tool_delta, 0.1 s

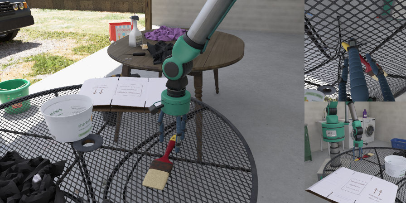R 79 556 768, 0 100 1, 95 0 -32, 78. Camera 577, 0 45 89, 100 0 0

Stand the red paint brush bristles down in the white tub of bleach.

R500499505500500500460
